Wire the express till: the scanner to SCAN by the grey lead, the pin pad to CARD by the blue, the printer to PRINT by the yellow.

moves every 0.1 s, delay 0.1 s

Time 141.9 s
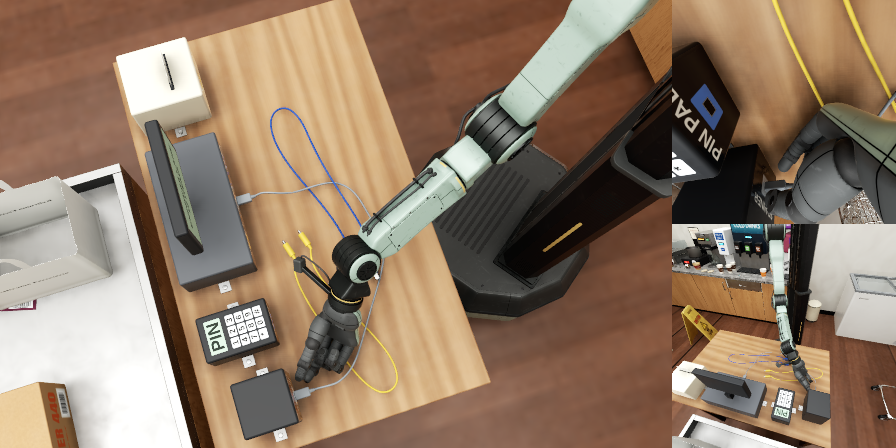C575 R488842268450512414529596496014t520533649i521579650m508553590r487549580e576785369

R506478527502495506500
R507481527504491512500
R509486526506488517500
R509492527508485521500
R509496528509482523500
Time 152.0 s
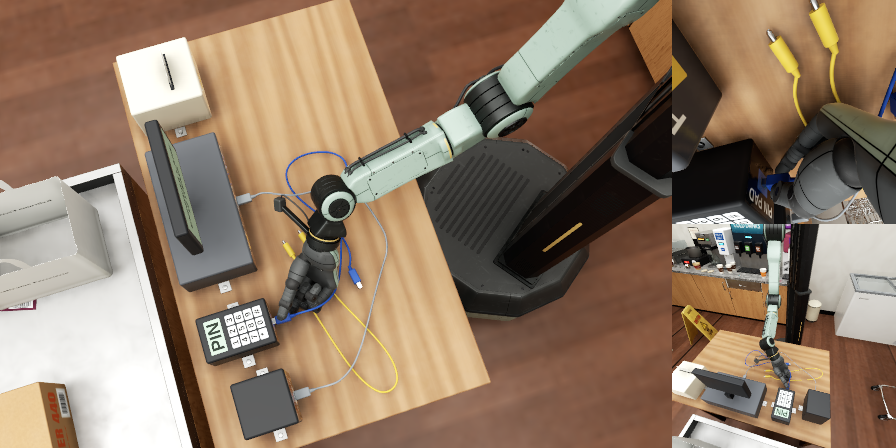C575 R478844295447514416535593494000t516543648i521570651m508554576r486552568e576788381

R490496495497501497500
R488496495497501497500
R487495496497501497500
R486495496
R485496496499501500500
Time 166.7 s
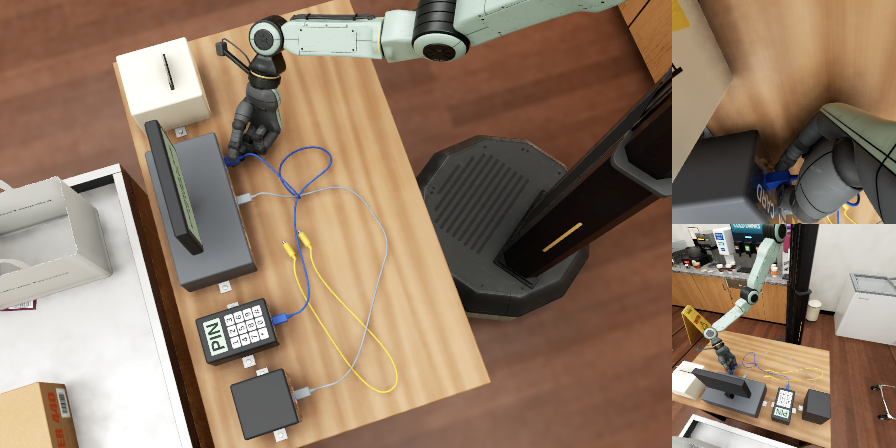C575 R450844378452514413531595499001t512544646i523574651m508554576r487552567e551775412

Rt507488502i498506499m500498509r500497508
Rt506493502i499502500m500498509r500497508
R500500501t503498501i499499500r500499506
R501500503t501501501m500500503r500500504
R502499506t501499501i499500500m500500503
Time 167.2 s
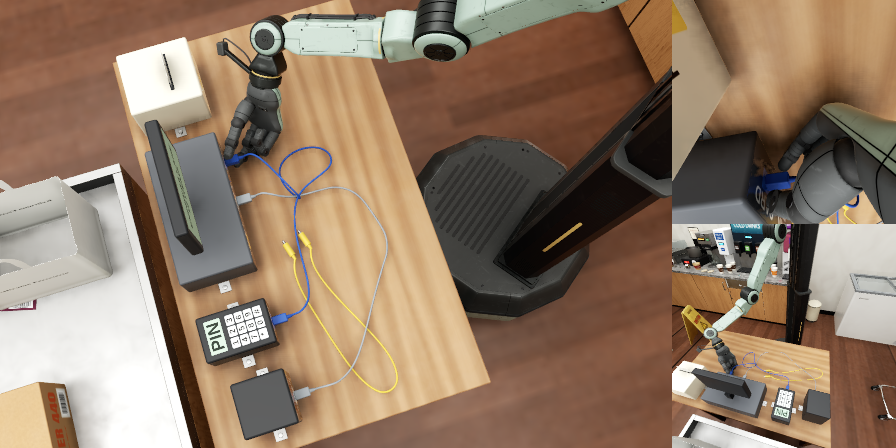C575 R450845378452514413531595499014t518533648i521580650m508552586r487548578e551775412

R504497511
R507494515m500501502r500500501
R512489515501498500500
R519486510504495500500t500499500i500501500
R525484501508492500500t500495500i499504500
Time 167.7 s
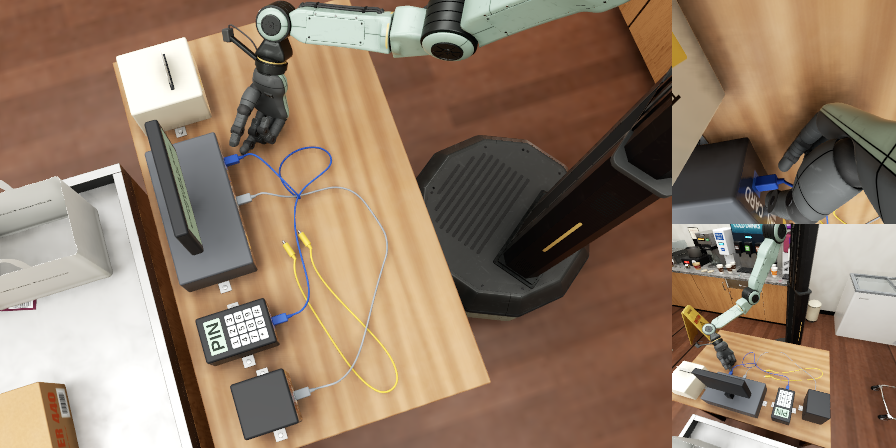C575 R455841385454516413531595501015t519532649i520580650m508552589r487548580e555778414

R530484491511489500500t500492500i499507500
R534485478515485500500t500490500i499510500
R537488468519481500500t501489500i500511500
R536491460522480502500t500489500i500511500
R534492456523480503500t500489500i500511500
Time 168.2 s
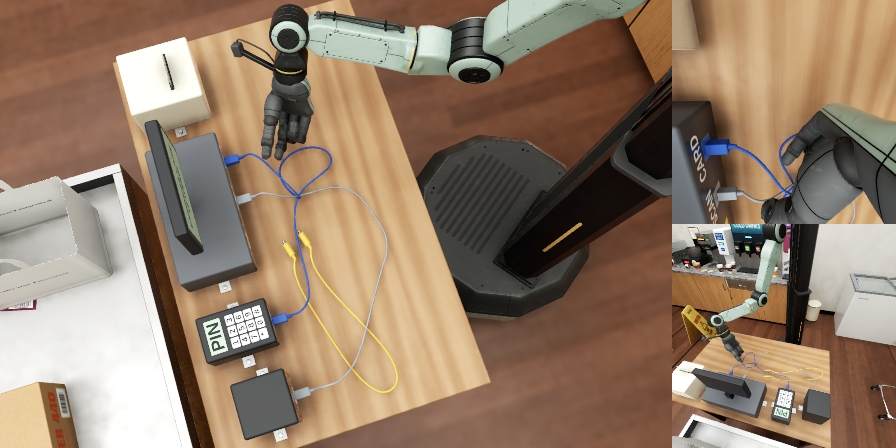C575 R473834375477541412526590535034t519520649i519593650m508553590r487548580e567786406

R531494454522481504500t500489500i500511500
R526496454521482506500
R522498453520483507500
R518499452520485508500
R514502450519486510500
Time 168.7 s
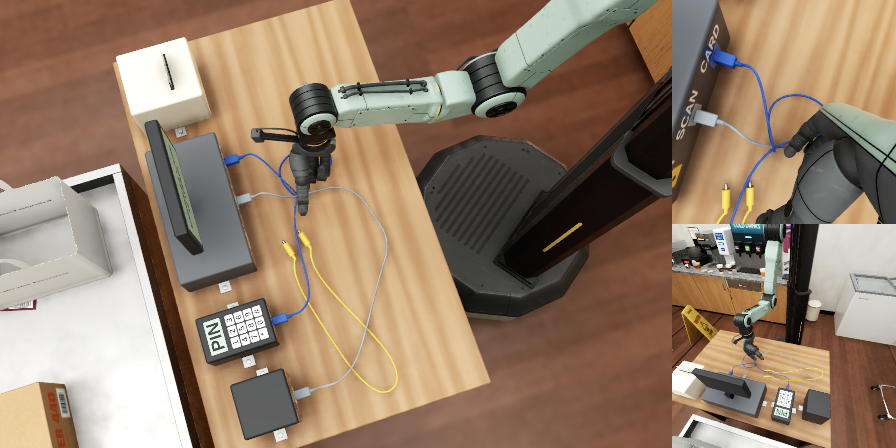C575 R488833351497574433500567574053t519507649i519605650m508553590r487548580e575789391

R511504449518486511500
R509505451516488511500
R505505455514490511500
R503505463511492510500
R501504474507495507500
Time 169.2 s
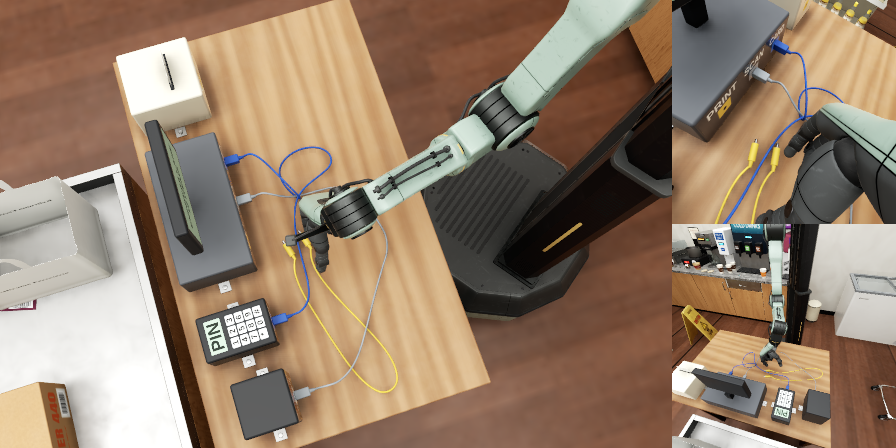C575 R492837326493591459471537588053t519507649i519605650m508553590r487548580e578788375

R500502485503497505500
R500501494501499502500
hold
hold
R499503501
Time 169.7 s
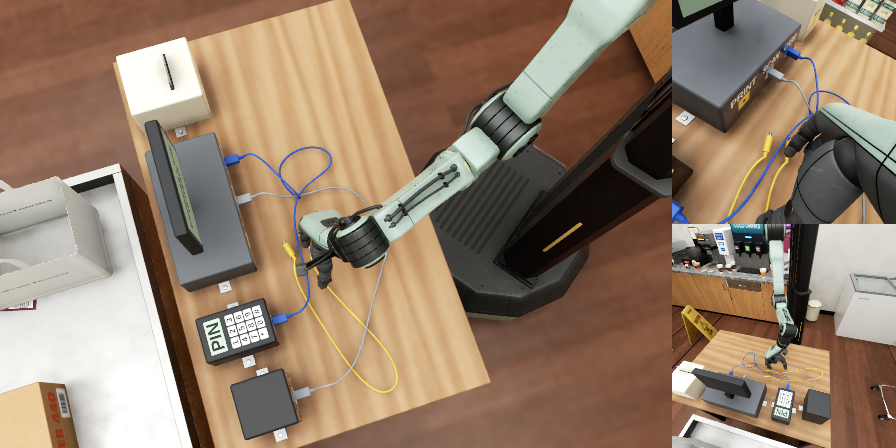C575 R492838320489593464465531589053t519507649i519605650m508553590r487548580e578786370

R499508501
R499514501
R498518500
R498517499
R498514499
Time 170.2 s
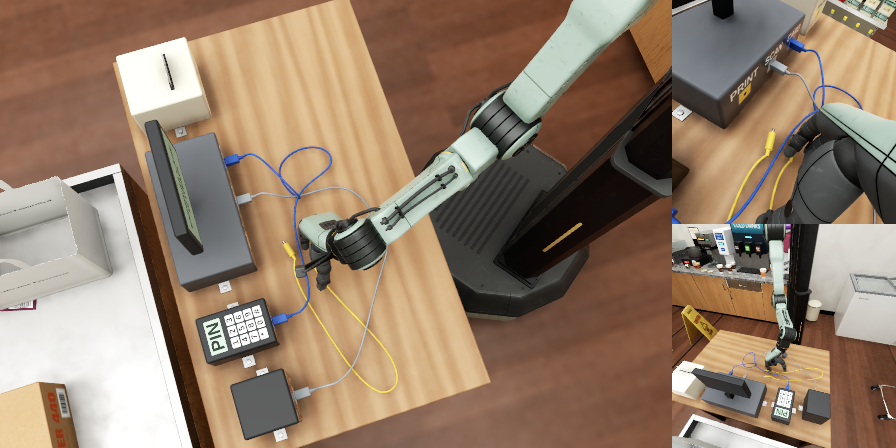C575 R491844320490593463466531589053t519507649i519605650m508553590r487548580e578786370

R500510501
R503505504
R508502508
R512502512i500501499
R513501515
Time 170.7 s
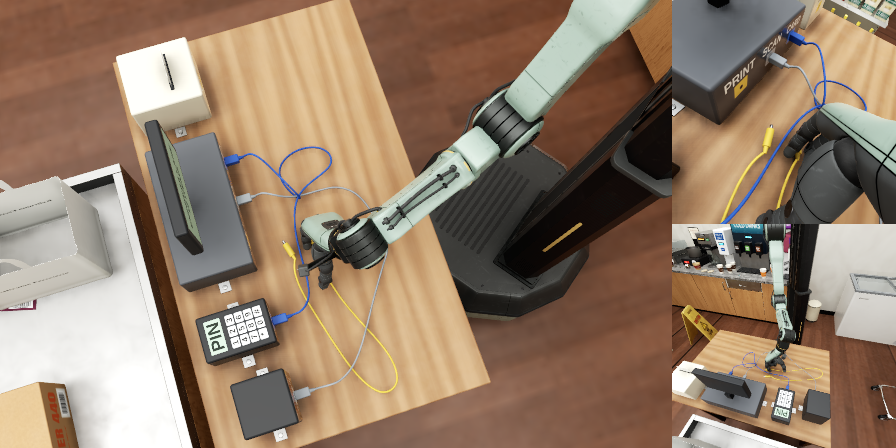C575 R493848322489592463465531589052t519507649i520604651m508553590r487548580e579787372

R512500516
R509497514i499502500
R506493511
R503484507
R502475503i500499500
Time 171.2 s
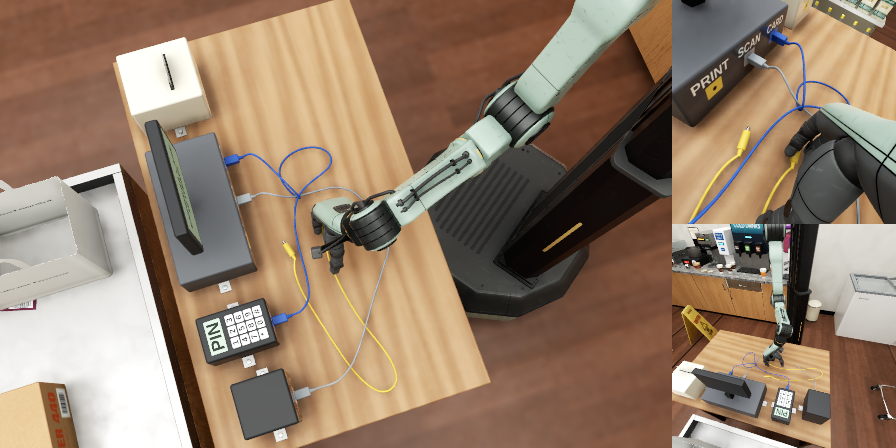C575 R498846329489592463466531589053t519507649i519606650m508553590r487548580e586791378

R501469501
R500468501
R500474502
R501483502
hold
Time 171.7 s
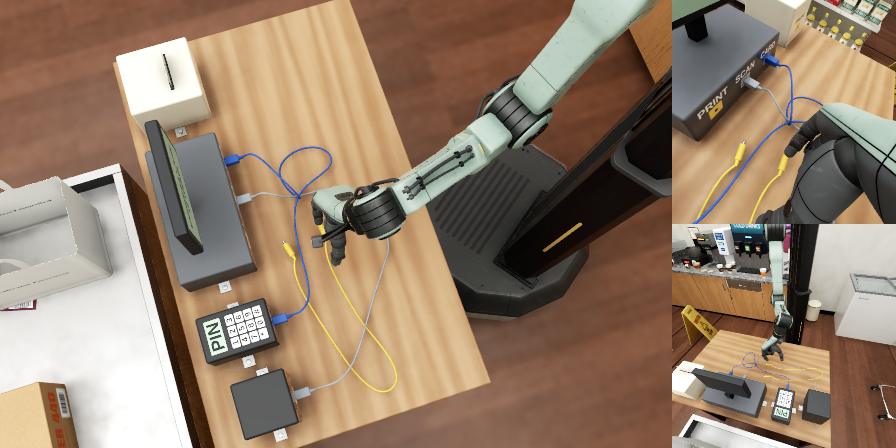C575 R499830330489592463466531589053t519507649i519606650m508553590r487548580e585791377

R500498500
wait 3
Rt500497500i500503501
Rt500492500i500509500
Rt500485499i500515499
Rt500484498i500515498
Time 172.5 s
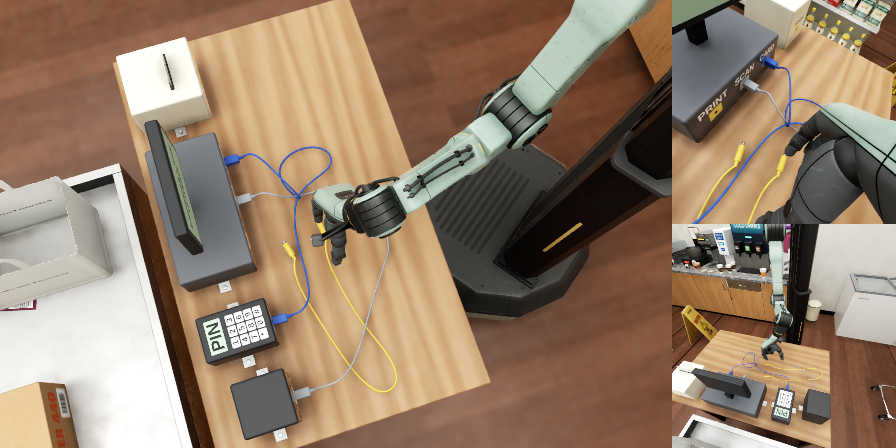C575 R499829330490592463466531589058t519504649i519610650m508553590r487548580e585791377

Rt500488498
Rt500494499
hold
Ri501500500
hold
B500500502
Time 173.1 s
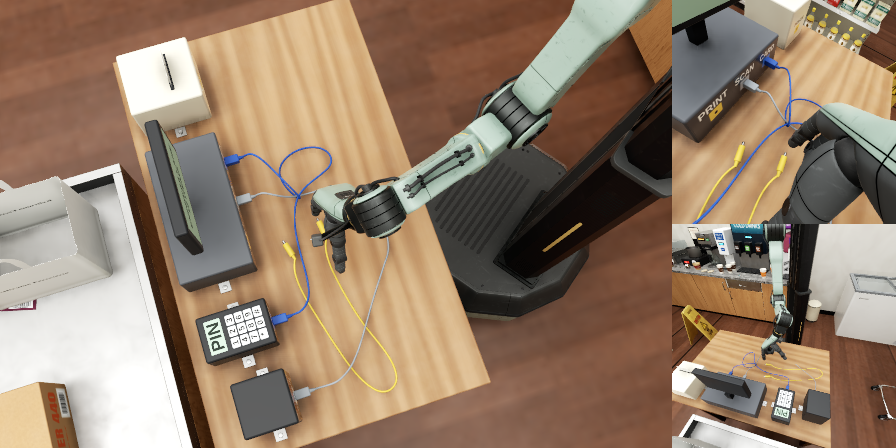C575 R499829330490592463466531589083t519487647i520625648m508553590r487548580e585791377

B500500507
B500500513
B500500519
B500500524
R500500499 B500500530
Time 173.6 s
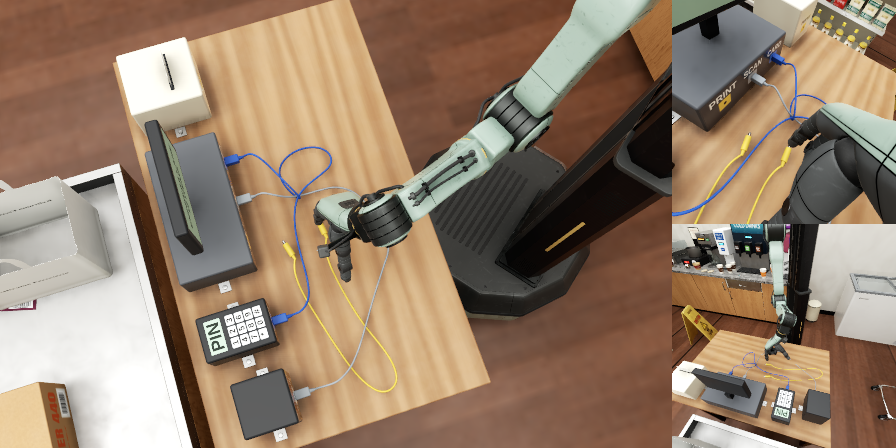C575 R502829325491592463462531587083t519487647i520625648m508553590r487548580e585791375

B500500534
B500500539
R501500500 B500500543
B500500548
B500500552
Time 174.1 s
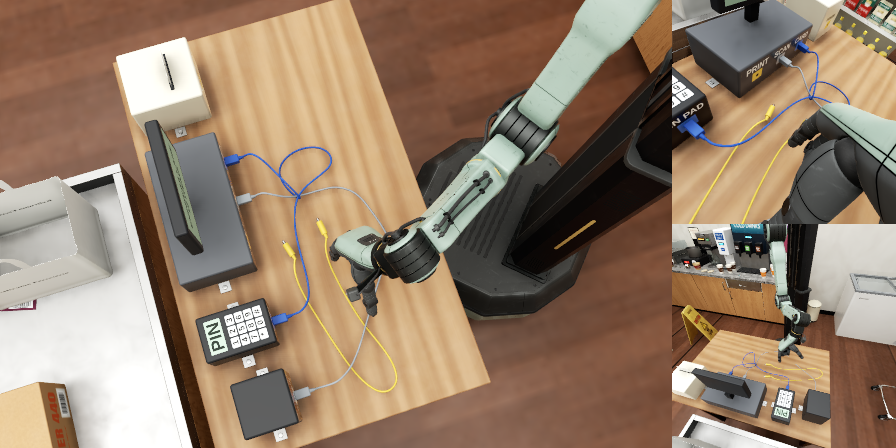C575 R512829306497592462449531580083t519487647i520625648m508553590r487548580e587791369

B500500555
B500500558
R500500499500499500500 B500500561
B500500564
B500500565
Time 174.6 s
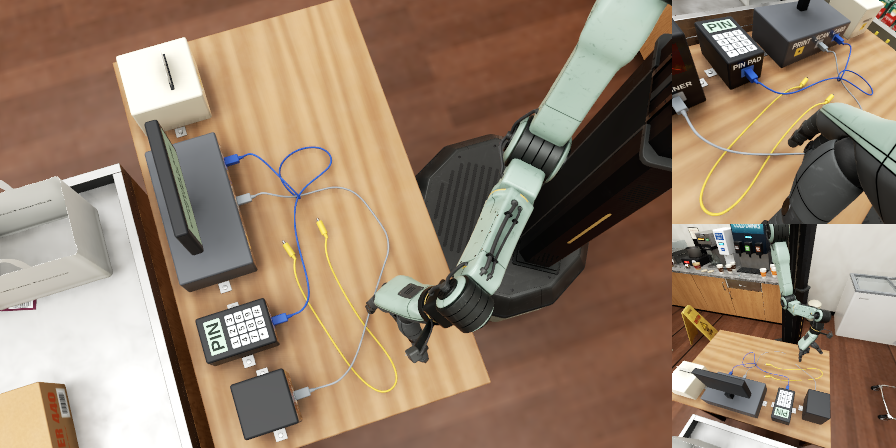C575 R533829282505592462432531567083t519487647i520625648m508553590r487548580e592791360

B500500567
B500500569
B500500570
B500500569
B500500569
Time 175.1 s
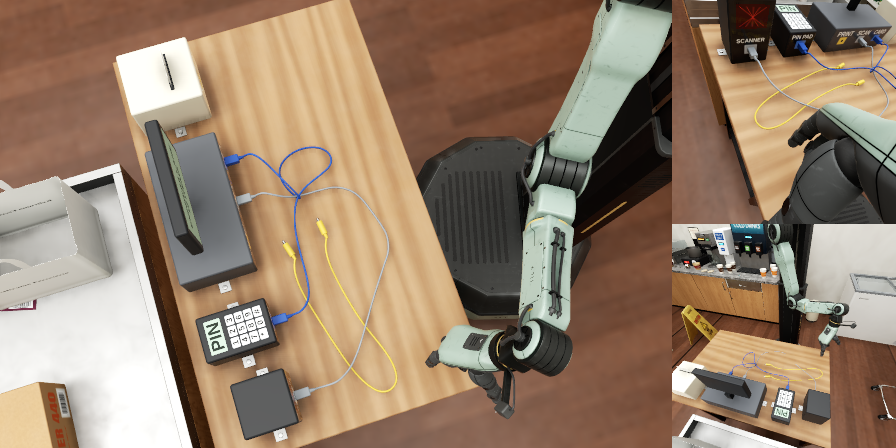C575 R565830261515593465417531547083t519487647i520625648m508553590r487548580e601791351

B500500569
B500500568
B500500566
B500500564
B500500562
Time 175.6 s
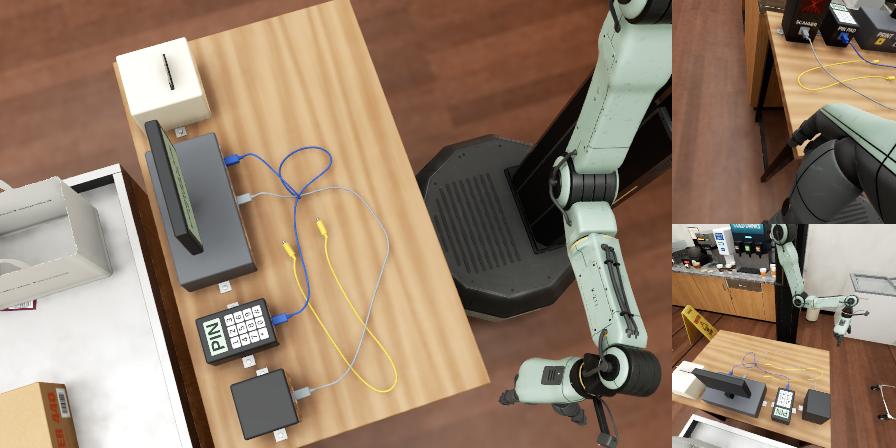C575 R600830248523593470408531524083t519487647i520625648m508553590r487548580e612791345

B500500560
B500500556
B500500553
B500500549
B500500545
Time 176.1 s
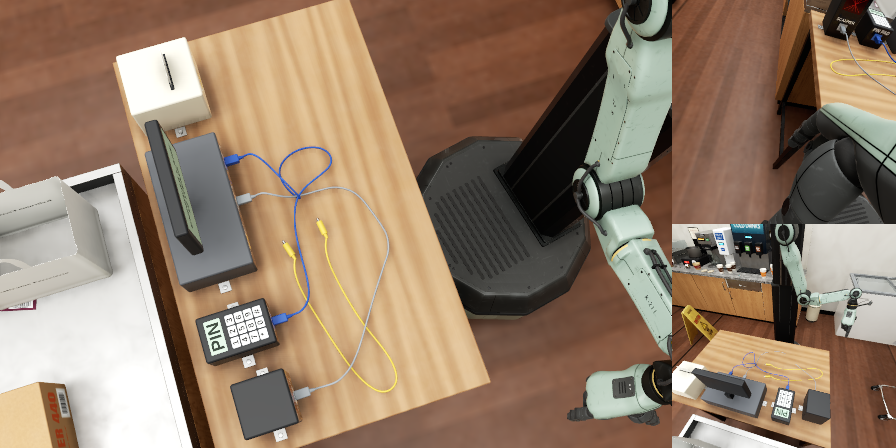C575 R631829245529593476405531504083t519487647i520625648m508553590r487548580e622791342

R499500501 B500500540
B500500535
B500500531
B500500526
B500500520
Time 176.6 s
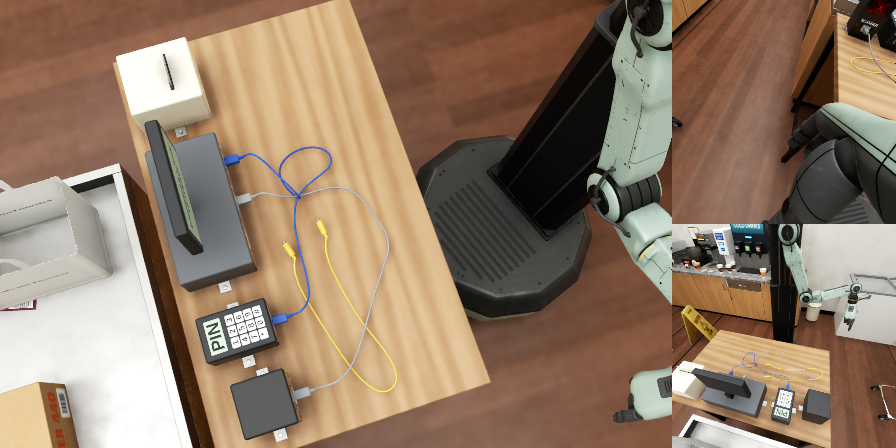C575 R651830246532593480405531490083t519487647i520625648m508553590r487548580e629791341

B500500514
R499499500500501500500 B500500509
B500500504
R499500500
hold
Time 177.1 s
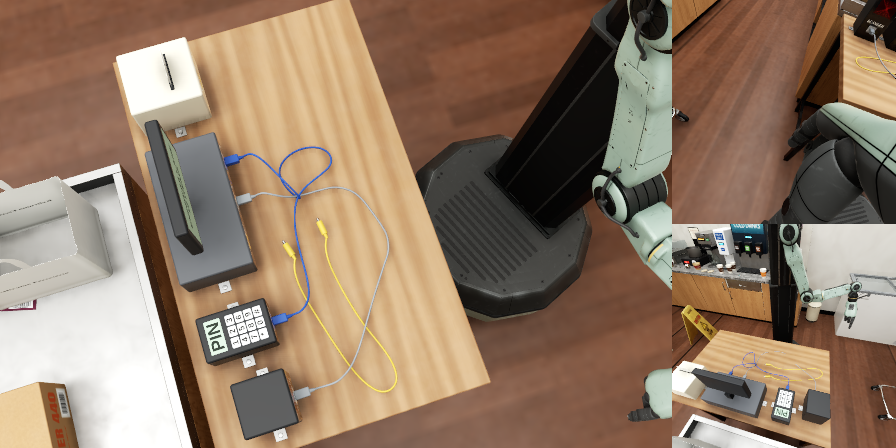C575 R656829247533593481406531487083t519487647i520625648m508553590r487548580e631791341

hold
hold
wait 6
R493499497500502500500t500506502i499493502
R483498494500506501500t500510502i499490502
R470498490501510501500t500512501i500488501
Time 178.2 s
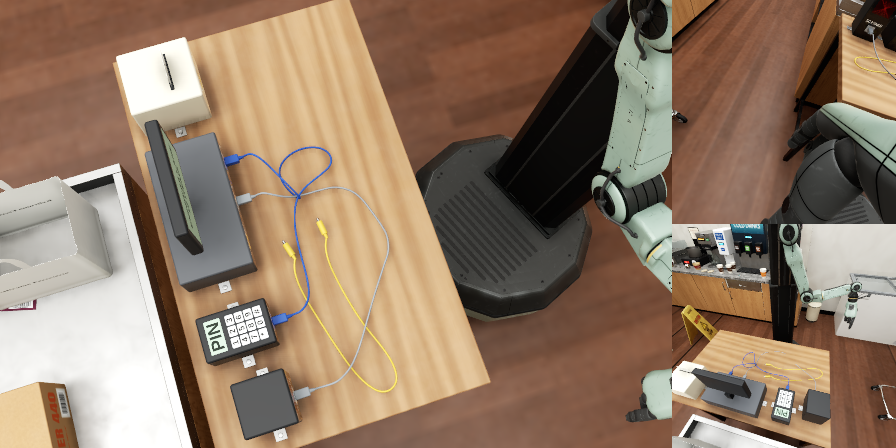C575 R654829246532593480405531490078t519490648i519621649m508553590r487548580e631791341

R458497487501514501500t500511500i500489500
R446496485501517502500t500509499i500490499
R439496485501520503500t500509499i500490498
R436497488501521503500t500508499i500490493
R434497491501521503500t500509494i501490488
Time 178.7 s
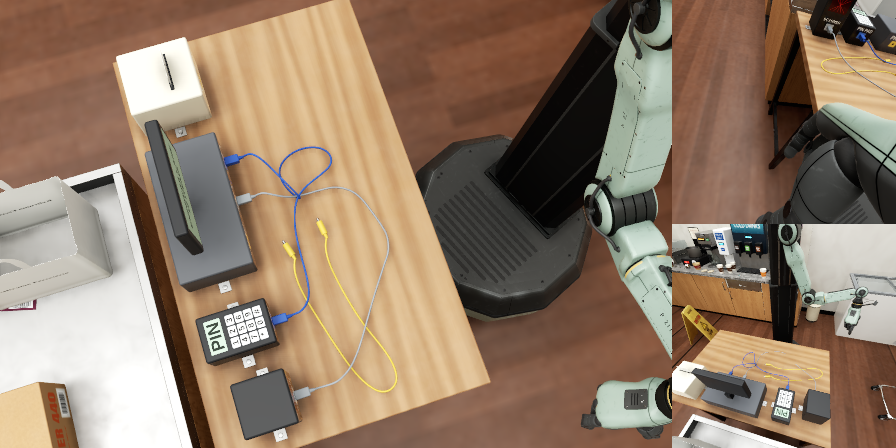C575 R626828239522594474406528520051t519507648i519602649m508553590r487548580e626789334

R434498495501520503500t501511486i502491484
R434499499501520503500t502511482i502491488
R434500504502521503500t502508486i502491493
R434500507502521503500t501507493i501491498
R435501510502520504500t501509498i501495500
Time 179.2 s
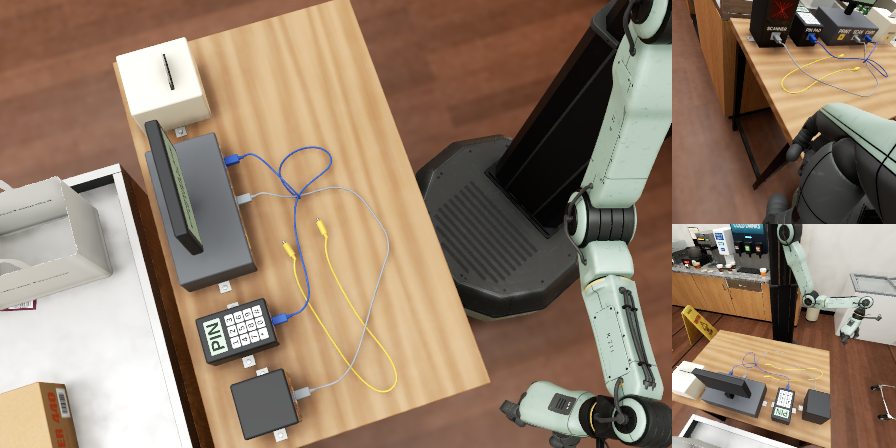C575 R589827239508595471420523555026t522523629i522585630m508553590r487548580e615785327

R436502514502519504500t500509500i500495500
R437502518502520504500i500496500
R438504521502520503500t500501500
R439504524502519504500t500500499i500499500
R440504528502519504500t500501500
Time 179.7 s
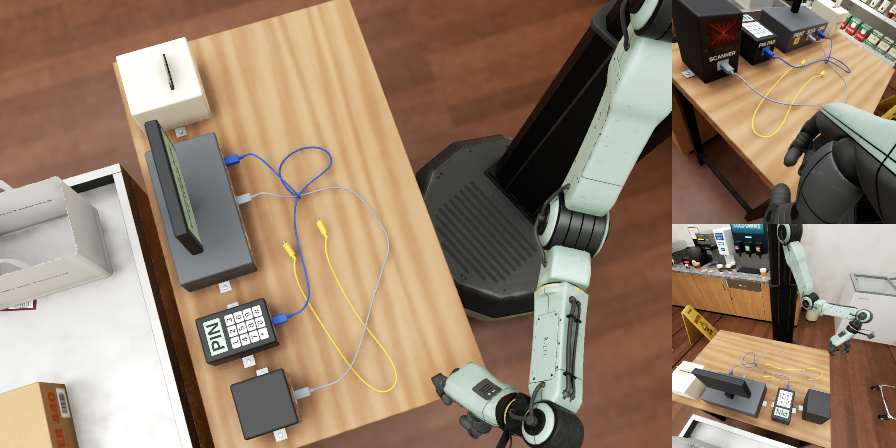C575 R553829249492596474445517581014t522532629i523578630m508553590r487548580e602782323

R442506532502519504500t500500499i500498499
R445506534502519504500t501505498i501493497m500500497r500500497
R447506537503519504500t500501500i500499500m499500500r500499500
R448507540503519503500t500504499i500498499m500500499r500500499
R451509543503519503500t499499502i499504502m500500502r500500502
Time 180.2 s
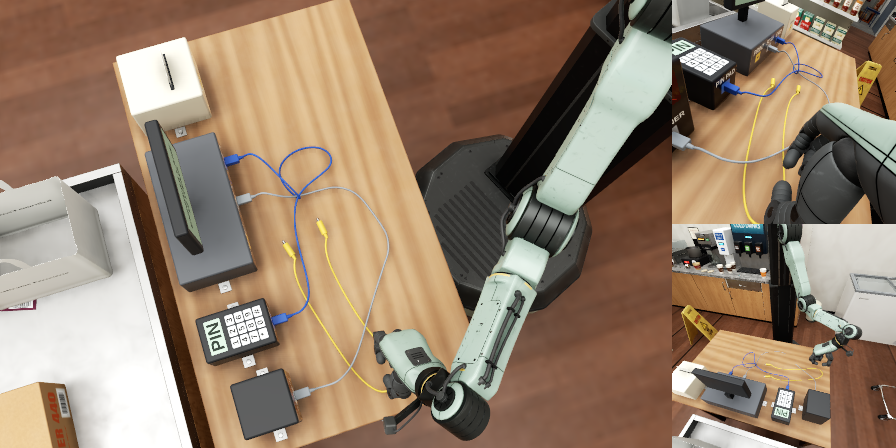C575 R522832269479596484477511597009t522535628i524575629m508553588r487548579e589780324

R453509545503519504500t500499501
R456509548503518504500r500500501
R459509550504518503500
R462510552504518503500
R465511552504518503500
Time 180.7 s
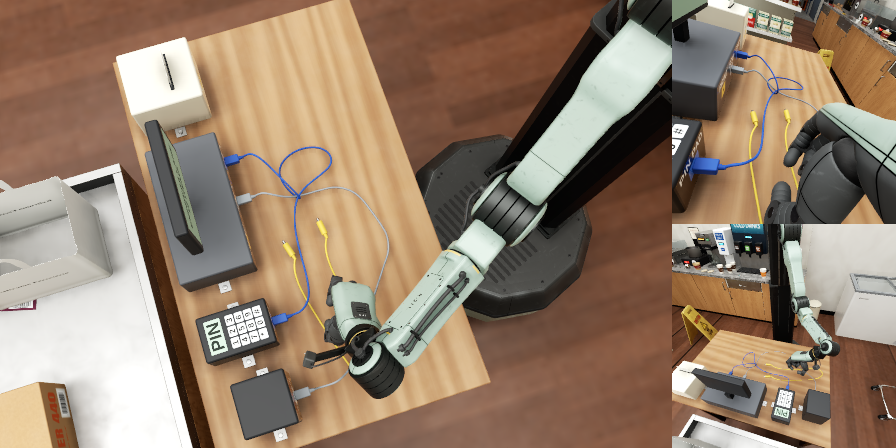C575 R498837297471596499511505599011t522535629i523578631m508553590r487548580e574777329

R471511549504516503500
R476508541503513503500
R484506530502509502500
R490503519501506501500
R496501509
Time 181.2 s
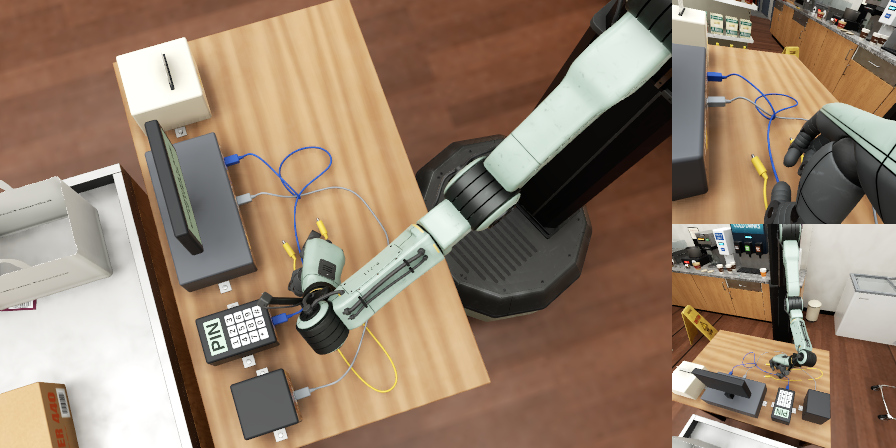C575 R485842320468594511535501594011t522535629i523578631m508553590r487548580e563773334

hold
R501500500501500500500
R500500499
hold
hold
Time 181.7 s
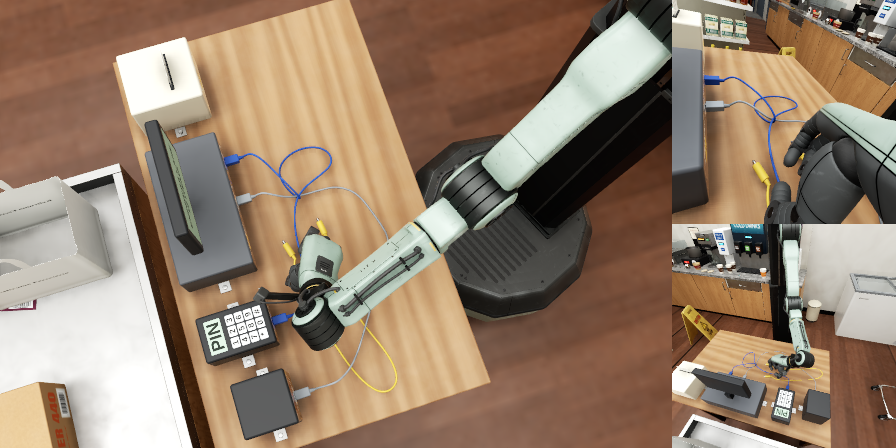C575 R484842321468594513537500593011t522535629i523578631m508553590r487548580e561772335

R499503503
R497506506
R494510510
R491514512
R491517513
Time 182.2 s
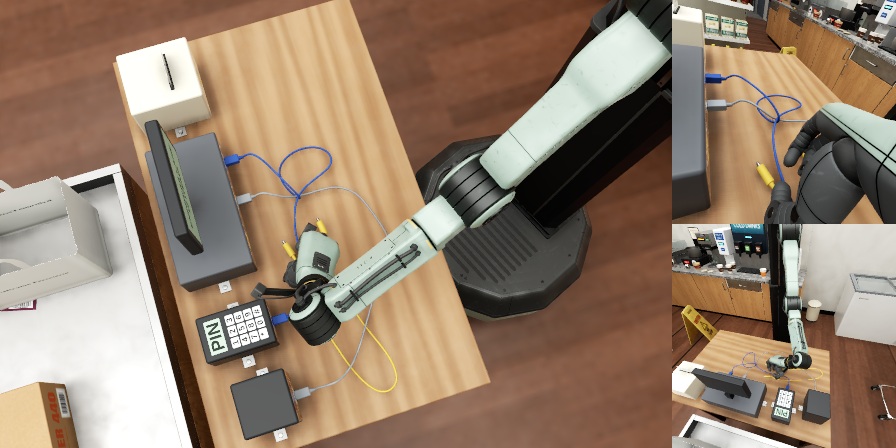C575 R482846324468594513537500593011t522535629i523578631m508553590r487548580e560772335

R493518510
R496517506
R499515503t500502500i500498500
R500510501t500505500i501495500
R500507500i501495500
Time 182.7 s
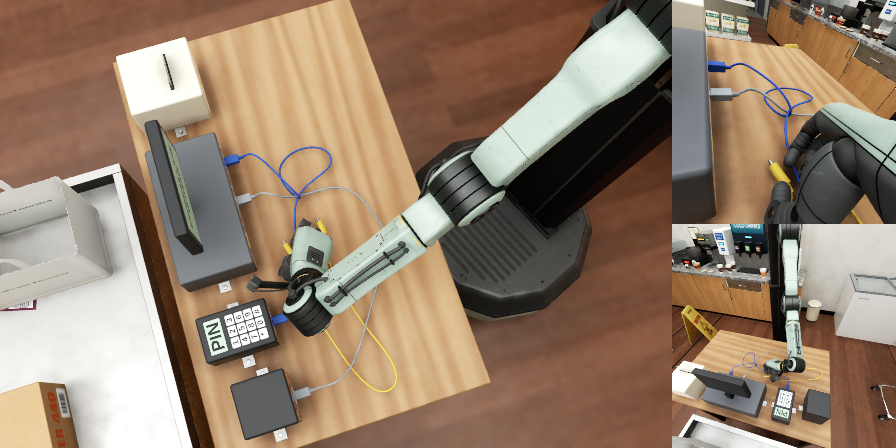C575 R480855328468594513537500593010t522536629i523577631m508553590r487548580e555768335

Ri501495500
Rt500497500i501495500
R500500500500501500500t500498499i500498499
Rt500503498i500495497m500500497r500501497
Rt501509497i501493496m500499496r500500496
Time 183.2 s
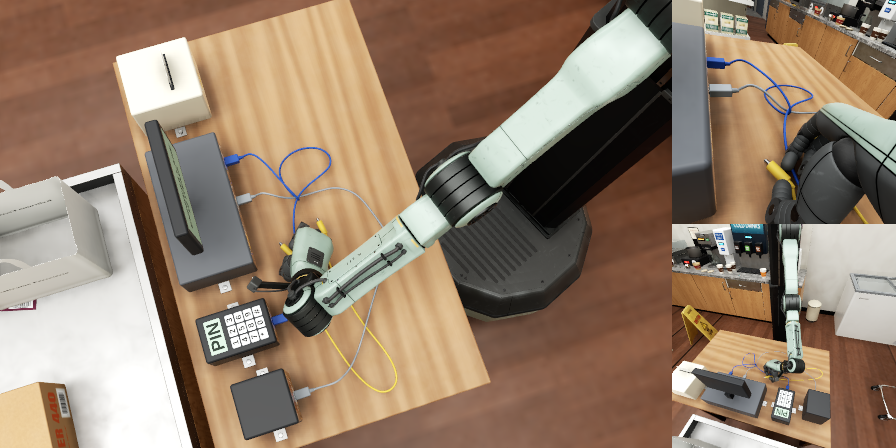C575 R479856328468594513538500593005t522537628i525570630m508553590r487548580e554766334

hold
Rt501507498i501494498m500500496r500500497
Rt501508497i501493498m500500496r500500497
Rm500500496r500500497
R500500500t501511495i502490495m500500496r500501497
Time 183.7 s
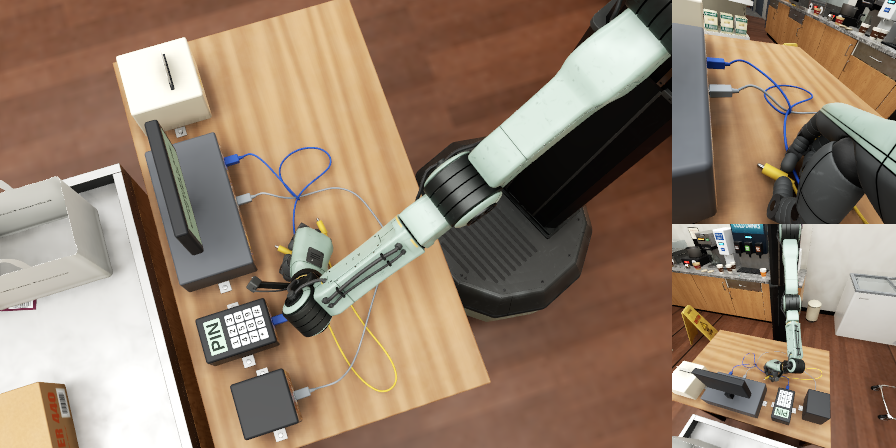C575 R479856328468594513538500593000t523541628i525567630m508552583r487549574e554766334

R500497500t502519490i504483490m500500496r500501497
R500494500500499500500t503525485i505478485r500501497
R500490501500497500500t503526485i505477485m500501497r500501497
R500487503500494500500
R500486505500490500500t503526484i505477484m500501498r500501498
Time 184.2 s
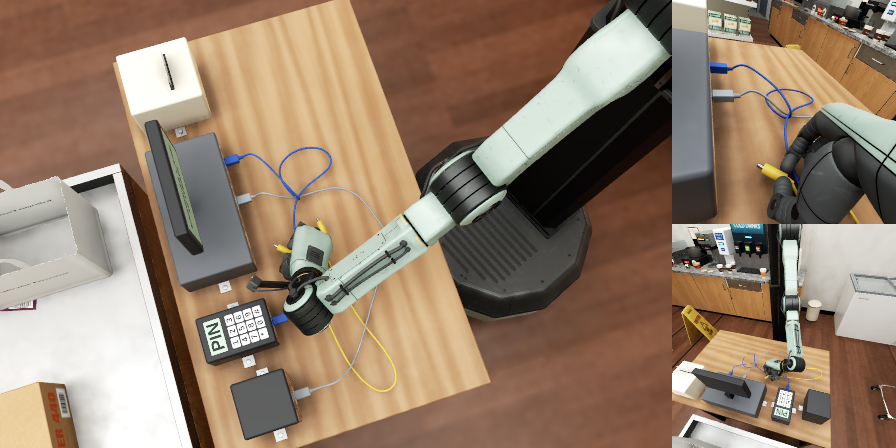C575 R479853328468594512535500594000t523541629i525567631m508553578r487550569e556769336

R500486506500487500500m500501499r500501499
R500487508500484500500
R499489510500480500500
R499491511500478501500
R499491511500476501500
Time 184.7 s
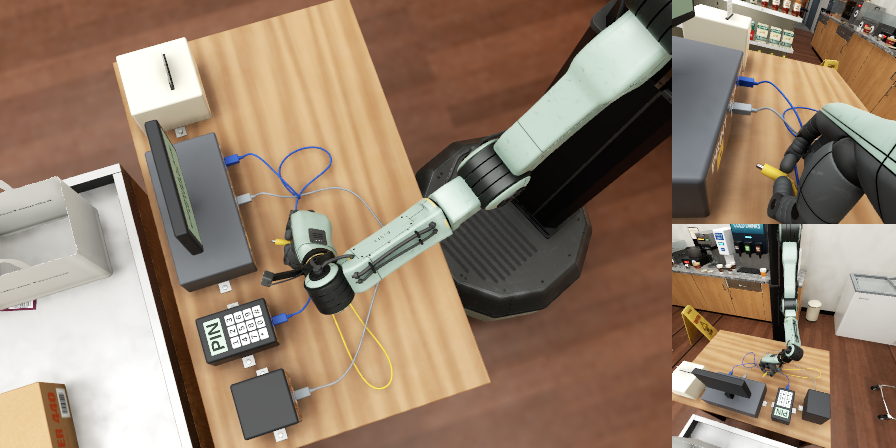C575 R479846332467594501505501600000t523542630i525567631m508554576r486551568e570783346

R498492512501473500500
R495495510501475501500
R493500507500481501500
R491504503500488501500
R491506500500493500500
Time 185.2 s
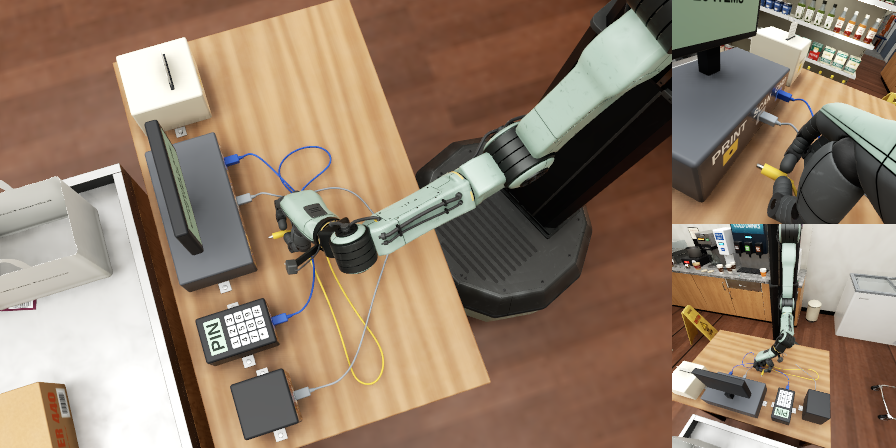C575 R477843337469594488464500593000t523542630i525567631m508554576r486551568e584792358

R493507498500497500500
R495505498
R497502499
hold
hold
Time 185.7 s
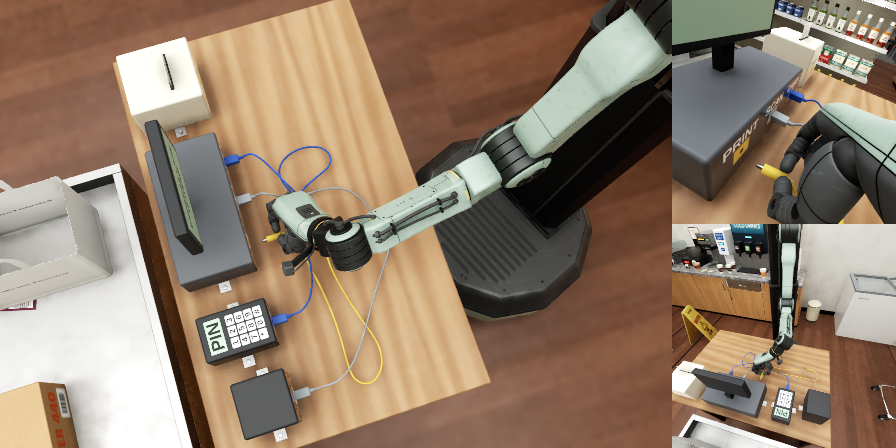C575 R474846336470594487460500592000t523542630i525567631m508554576r486551568e583791358

R495500500500502500500
R490500500500503500500
R488500499500503500500
R489500499500503500500
R491500499
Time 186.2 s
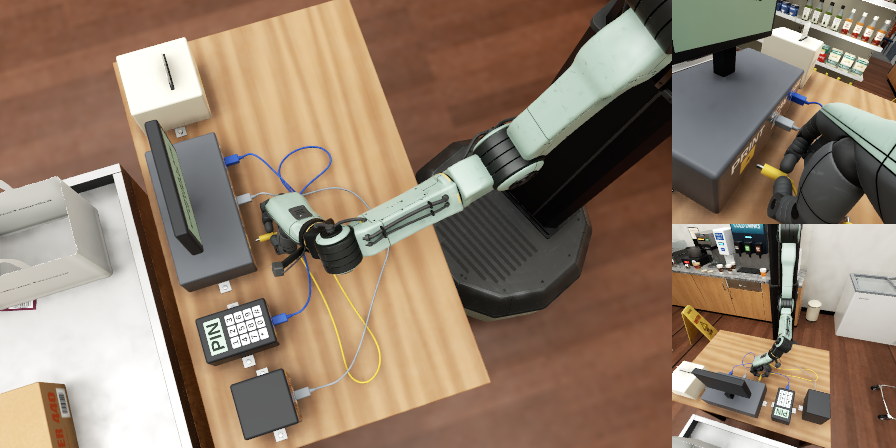C575 R470846336469594488463500593000t523542630i525567631m508554576r486551568e579789357

R494499498
R496499498
R496500499
R496500499
R496499499
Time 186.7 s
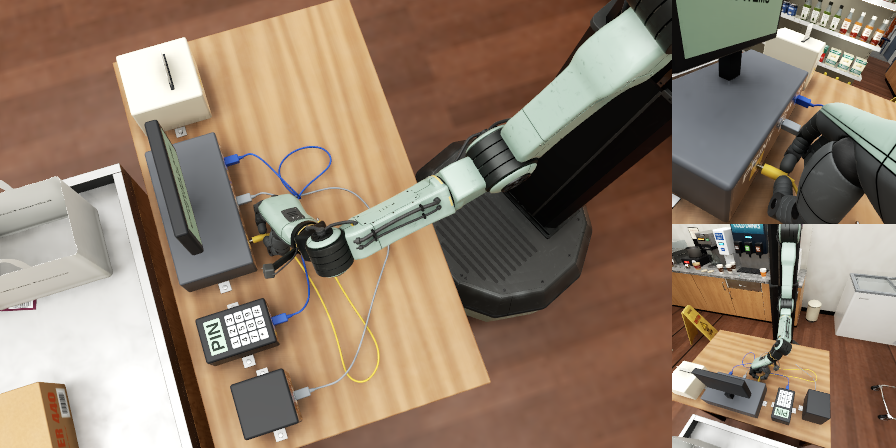C575 R467846335469594488464500593000t522543629i525567631m508554576r486551568e575788355

R497499498
R497499498
R497499498
hold
hold
hold
